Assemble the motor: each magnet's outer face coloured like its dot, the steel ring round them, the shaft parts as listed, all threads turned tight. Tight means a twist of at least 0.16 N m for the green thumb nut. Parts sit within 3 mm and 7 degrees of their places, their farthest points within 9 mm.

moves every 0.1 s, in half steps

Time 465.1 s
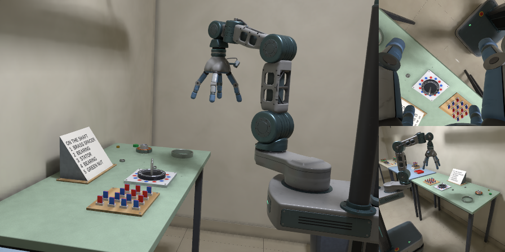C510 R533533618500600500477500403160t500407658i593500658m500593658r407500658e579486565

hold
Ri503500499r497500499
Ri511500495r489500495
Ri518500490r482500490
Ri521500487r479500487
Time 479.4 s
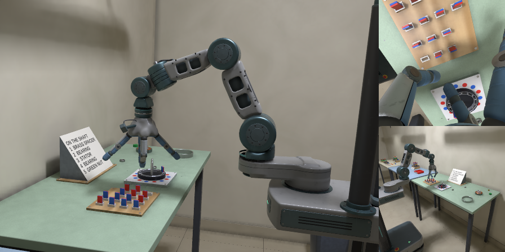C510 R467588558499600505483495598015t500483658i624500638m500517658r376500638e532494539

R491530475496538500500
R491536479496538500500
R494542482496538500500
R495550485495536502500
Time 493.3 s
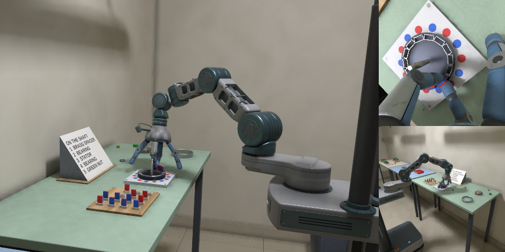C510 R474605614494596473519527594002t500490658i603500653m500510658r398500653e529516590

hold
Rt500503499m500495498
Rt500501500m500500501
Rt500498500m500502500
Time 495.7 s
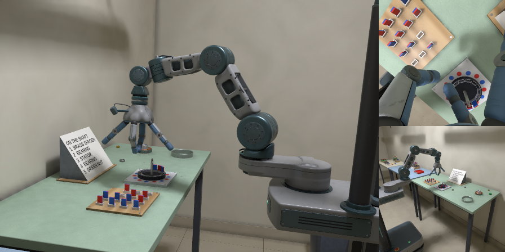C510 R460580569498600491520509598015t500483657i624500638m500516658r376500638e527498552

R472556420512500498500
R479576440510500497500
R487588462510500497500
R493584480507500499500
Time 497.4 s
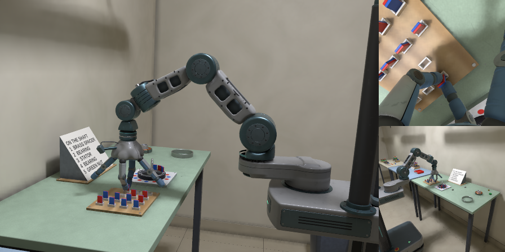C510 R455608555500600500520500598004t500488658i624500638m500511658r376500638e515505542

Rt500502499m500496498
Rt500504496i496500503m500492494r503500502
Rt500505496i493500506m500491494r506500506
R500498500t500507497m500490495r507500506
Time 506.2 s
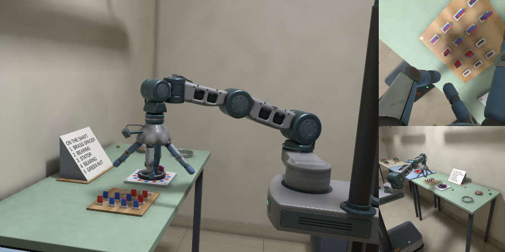C510 R480590530500600501519499598013t500484657i624500638m500516658r376500639e544533557

R504540463498504499500
R502532484498502499500
R500518496
hold
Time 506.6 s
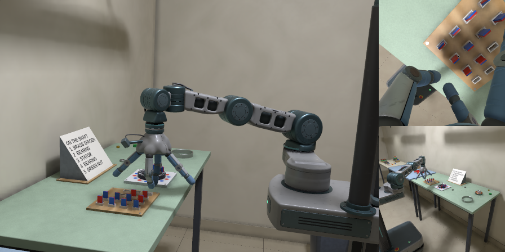C510 R480595527500600500520500598013t500484657i624500638m500516658r376500639e544539554

R500500500
hold
hold
B504500500
B517500500
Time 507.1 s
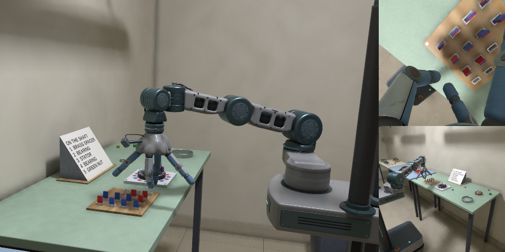C510 R479595527500600500520500598013t500484657i624500638m500516658r376500639e544539554

B532500500
B541500500
B540500500
B530500500
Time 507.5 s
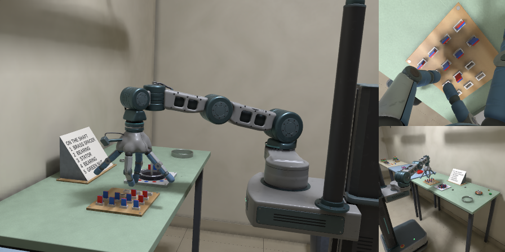C510 R462595531500600500520500598013t500484657i624500638m500516658r376500639e529539558

B515500500
hold
hold
hold
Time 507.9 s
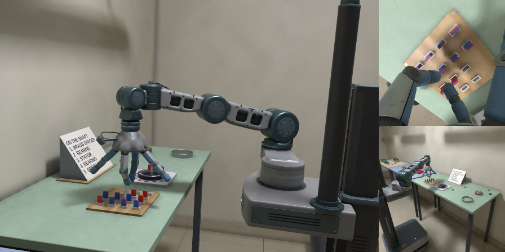C510 R461595532500600500520500598013t500484657i624500638m500516658r376500639e525538559

hold
hold
R500512500
R500524500
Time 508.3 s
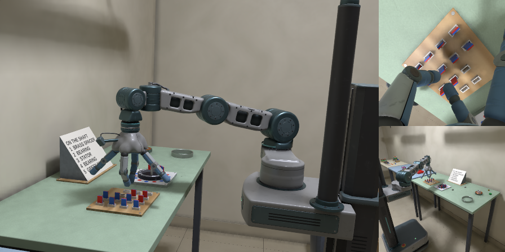C510 R460597532500600500520500598013t500484657i624500638m500516658r376500639e525539559

R500534500
R500534500
R499530502
R499522502
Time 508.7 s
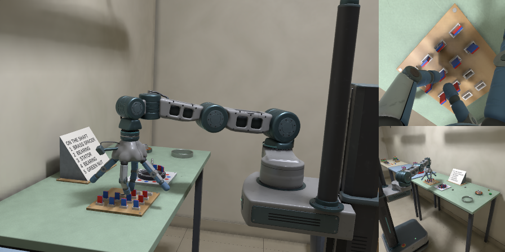C510 R460603532500600500520500598013t500484657i624500638m500516658r376500639e525546558

R500518500
R500518500
R502518501
R500514500
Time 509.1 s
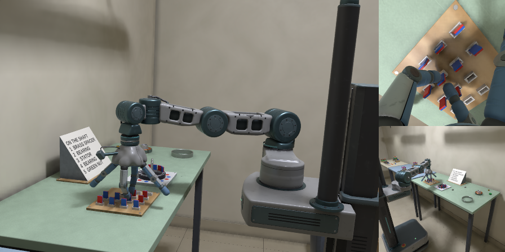C510 R460607532500600500520500598013t500484657i624500638m500516658r376500639e525550558

R501508498
hold
R500500500
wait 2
Rt500505500m500495500
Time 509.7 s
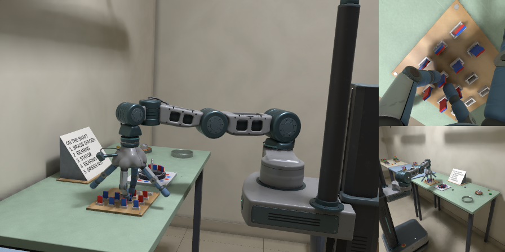C510 R460608532500600500520500598013t500484657i624500638m500516658r376500639e525551558

hold
Rt500505500m500495500
Rt500505500m500494500
Rt500501499m500498499
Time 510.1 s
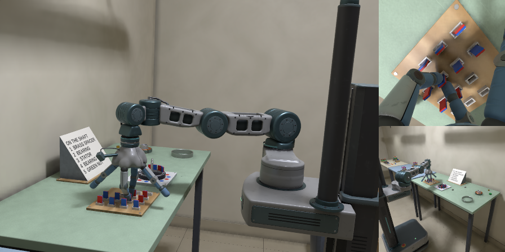C510 R460608532500600500520500598004t500489658i624500638m500512658r376500639e525551558

Rt500503497i498500502m500494496r501500501
Rt500505497i494500505m500491495r505500504
Ri493500506m500492496r507500506
R500494500i493500505r507500506
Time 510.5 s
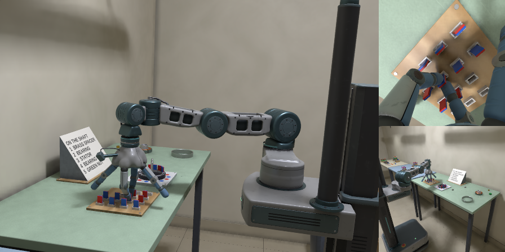C510 R460608532500600500520500598002t500490657i619500642m500511657r381500642e525551558

R500484500i493500505r507500505
R500472504i493500505r507500505
R502460512500498500500i493500505r506500504
R502456531498492499500i493500505r507500504
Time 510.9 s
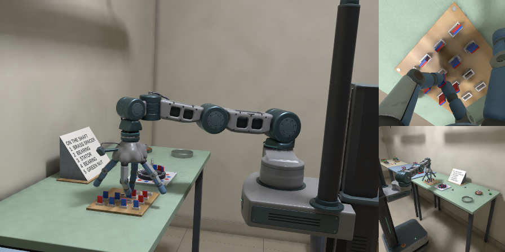C510 R461602533500600500519500598002t500490657i611500648m500511658r389500648e526546559

R503460557496482500500i493500504r506500504
R503470583493474501500r506500504
R505482599491468501500r505500503
R506492606492464499500i497500501r502500501
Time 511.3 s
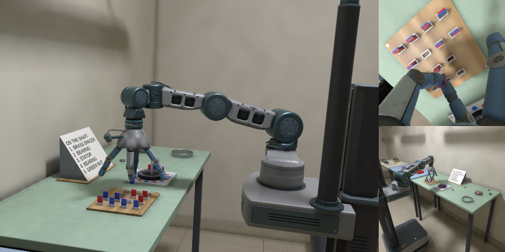C510 R461596548500600496502504600002t500490657i604500652m500511658r396500653e528536569

R505498608492462499500e496480572
R504500607492464499500i499500501r501500500
R504500606490464498500
R505500604491464496500
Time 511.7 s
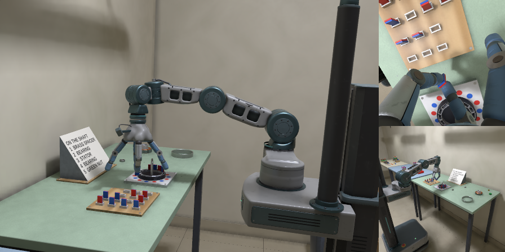C510 R462596568502600491478510597002t500490657i602500653m500511658r397500653e527532583

R504500606493464497500
R504500607493464497500
R504500606493464495500
R503502603493466495500
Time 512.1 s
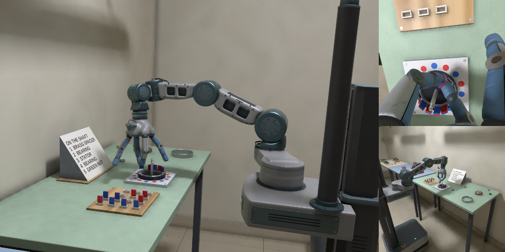C510 R463596590507599485454516587002t500490657i602500654m500511658r398500653e522528596

R503506598495470496500
R504508586497478497500
R505510562499488497500
R502516538501496498500
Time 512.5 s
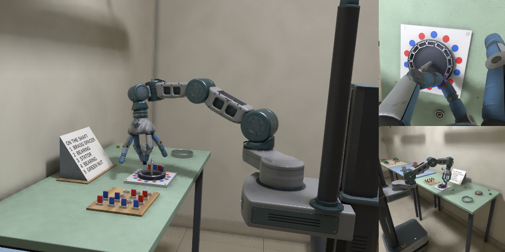C510 R463597609514598483438522575002t500490657i602500654m500511658r398500653e517527604

R501520518
R500518504502500501500
hold
R500502500
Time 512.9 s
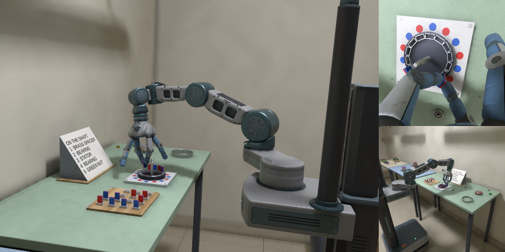C510 R464601611514598484437521575002t500490657i602500654m500511658r398500653e517531605

hold
hold
R499506502
R499514502
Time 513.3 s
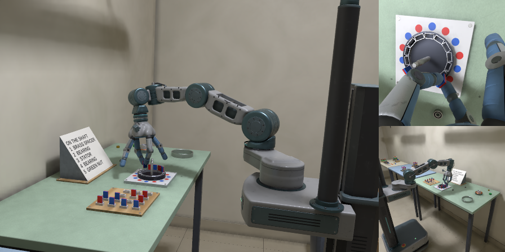C510 R463602612514598484437521575002t500490657i602500654m500511658r398500653e517531605

R499518502
R500514500498500499500
R501510498495500496500
R502508496493500495500
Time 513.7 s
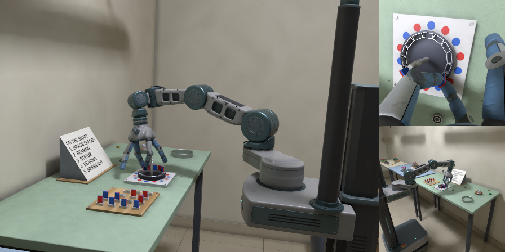C510 R464605611516597482438524574002t500490657i602500654m500511658r398500653e516533606

R503506497493500495500
R503504497495500496500
R503502497497500497500
hold
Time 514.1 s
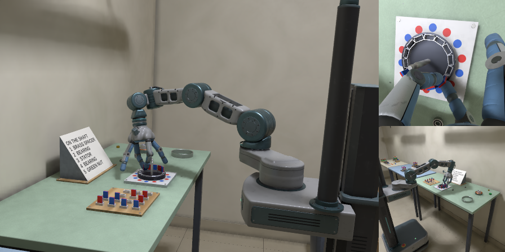C510 R464605611518596479438528574002t500489657i602500654m500511657r398500653e514532606

hold
R501500498
hold
Rt500502499m500496498
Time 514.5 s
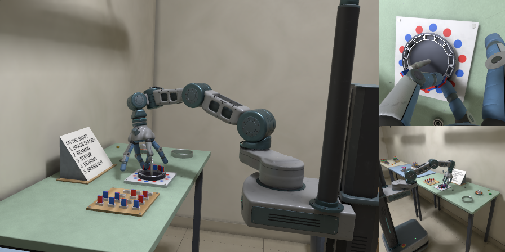C510 R464605611518596479438528574002t500489658i602500654m500510657r398500653e514531606

Rt500501500m500501500
Rt500498500m500502500
R500500500t500496500m500504500
Rt500495500m500504500
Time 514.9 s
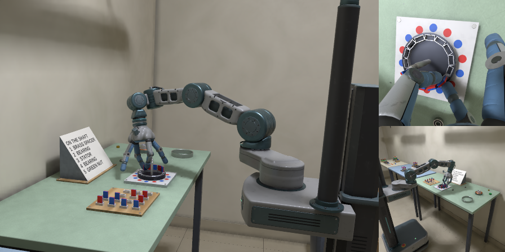C510 R464605611518596479438528574009t500486658i602500654m500514658r398500653e514531606

Ri503500498r497500499
Ri512500493m500502500r488500493
Ri514500491r486500491
R500492500i514500490r487500490
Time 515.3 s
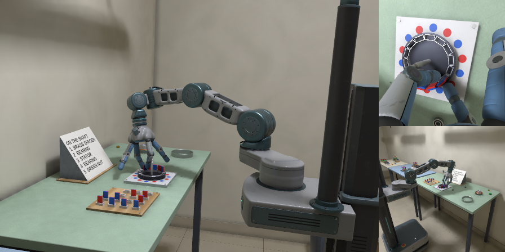C510 R464605611518596479438528574014t500483658i614500647m500516658r386500647e514531606

R500476500r489500491
R500454496500494500500i506500495r492500494
R497432490502486501500i505500495r495500496
R495428481503476503500i504500496
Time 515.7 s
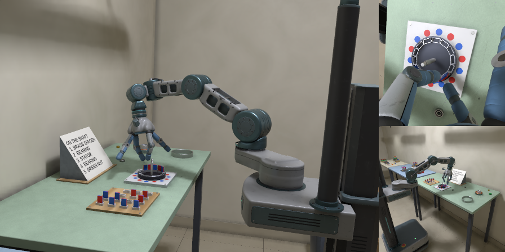C510 R464596610519596480435527571014t500483658i621500641m500516658r377500639e513523603

R494440472503466503500r499500499
R495454465504462502500
R491466458504462502500
R492474451503462503500
